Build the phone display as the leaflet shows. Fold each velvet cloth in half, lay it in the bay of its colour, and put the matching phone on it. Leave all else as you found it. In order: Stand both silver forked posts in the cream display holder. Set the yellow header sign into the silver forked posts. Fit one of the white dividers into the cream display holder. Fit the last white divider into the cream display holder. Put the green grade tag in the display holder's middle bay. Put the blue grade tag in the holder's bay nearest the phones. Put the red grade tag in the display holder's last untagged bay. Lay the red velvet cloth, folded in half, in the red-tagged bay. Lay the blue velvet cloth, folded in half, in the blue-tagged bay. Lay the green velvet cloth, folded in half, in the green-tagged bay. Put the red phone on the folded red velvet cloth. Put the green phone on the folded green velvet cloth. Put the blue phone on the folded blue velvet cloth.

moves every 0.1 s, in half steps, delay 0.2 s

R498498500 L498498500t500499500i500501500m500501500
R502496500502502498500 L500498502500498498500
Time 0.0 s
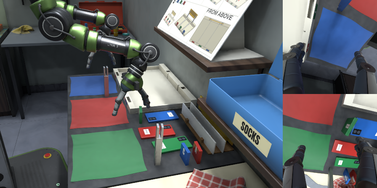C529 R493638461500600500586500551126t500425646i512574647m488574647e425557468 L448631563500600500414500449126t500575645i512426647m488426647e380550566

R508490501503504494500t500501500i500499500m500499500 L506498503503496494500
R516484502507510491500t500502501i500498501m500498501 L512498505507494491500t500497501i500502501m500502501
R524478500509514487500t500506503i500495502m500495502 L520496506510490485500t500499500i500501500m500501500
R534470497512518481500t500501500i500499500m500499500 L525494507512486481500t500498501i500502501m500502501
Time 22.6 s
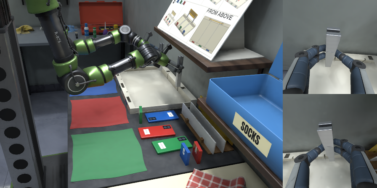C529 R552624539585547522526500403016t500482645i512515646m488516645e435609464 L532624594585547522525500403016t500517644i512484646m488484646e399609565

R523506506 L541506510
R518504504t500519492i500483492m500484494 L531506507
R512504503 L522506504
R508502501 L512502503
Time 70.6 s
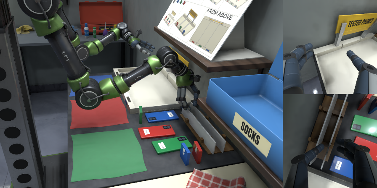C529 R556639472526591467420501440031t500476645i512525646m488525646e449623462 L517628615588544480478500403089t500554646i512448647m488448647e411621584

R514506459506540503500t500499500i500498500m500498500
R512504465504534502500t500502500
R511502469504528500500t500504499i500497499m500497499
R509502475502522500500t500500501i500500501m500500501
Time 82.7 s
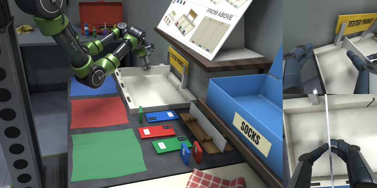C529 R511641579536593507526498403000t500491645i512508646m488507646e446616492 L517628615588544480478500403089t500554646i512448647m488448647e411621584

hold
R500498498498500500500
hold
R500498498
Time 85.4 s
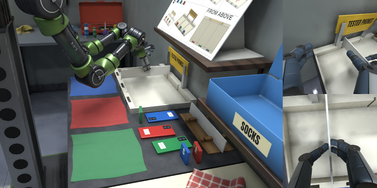C529 R511642579536593506526496404000t500491645i512508646m488507646e446616492 L516628615588544480478500403089t500554646i512448647m488448647e411621584

hold
hold
R500498498500498500500
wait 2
R498498496500498500500
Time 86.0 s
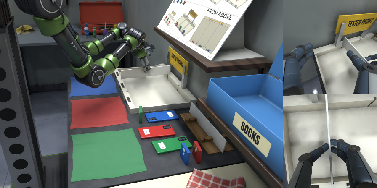C529 R510643579536593506526496404000t500491645i512508646m488507646e446616492 L516628615588544480478500403089t500554646i512448647m488448647e411621584

R498500496500496500500
hold
hold
R500498498500498500500
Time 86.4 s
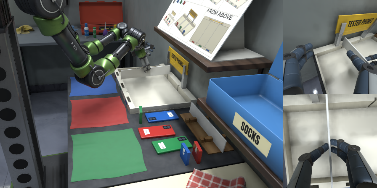C529 R510643579536593506528495404000t500491645i512508646m488507646e446616492 L517628615588544480478500403089t500554646i512448647m488448647e411621584

hold
R500498498502496502500
hold
hold
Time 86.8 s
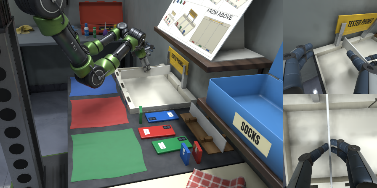C529 R510643579536593506529495404000t500491645i512508646m488507646e446616492 L516628615588544480478500403089t500554646i512448647m488448647e411621584

hold
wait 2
R498498498500498500500
hold
R498498498500496500500
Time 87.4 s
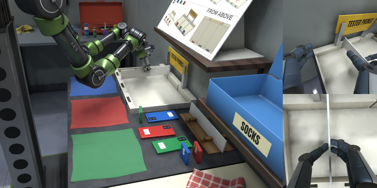C529 R510643579535593508530496405000t500491645i512508646m488507646e446616492 L516628615588544480478500403089t500554646i512448647m488448647e411621584

hold
R496496498
R496496498500498500500
hold
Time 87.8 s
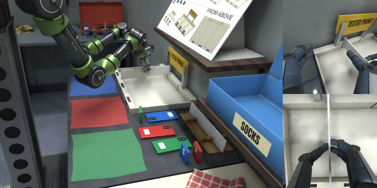C529 R510643579536593508532496405000t500491645i512508646m488507646e446616492 L517628615588544480478500403089t500554646i512448647m488448647e411621584

hold
hold
Rt500512495i500489495
hold
R500496500
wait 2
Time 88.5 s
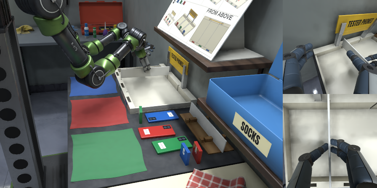C529 R510643579535593508532496406000t500490645i512508646m488507646e446616491 L517628615588544480478500403089t500554646i512448647m488448647e411621584

R498498498
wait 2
R498500498500502500500
R498502498
R498504498500504500500
R498506498500506500500
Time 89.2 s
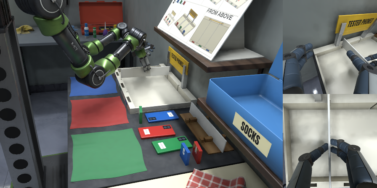C529 R510643579535593508532496405000t500490645i512508646m488507646e446616492 L517628615588544480478500403089t500554646i512448647m488448647e411621584

R498506498500506500500
R500506498500506500500
R500506498
hold
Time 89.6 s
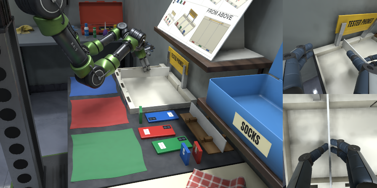C529 R510644579536593507530496405000t500490645i512508646m488507646e446616492 L517628615588544480478500403089t500554646i512448647m488448647e411621584

R498506496
R498506496
R498506496
R498504498
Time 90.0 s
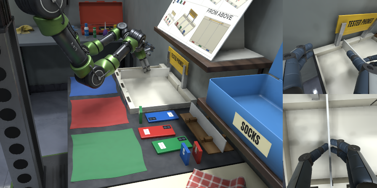C529 R510645579536593506528496404000t500490645i512508646m488507646e446616492 L517628615588544480478500403089t500554646i512448647m488448647e411621584

hold
hold
hold
R500504498
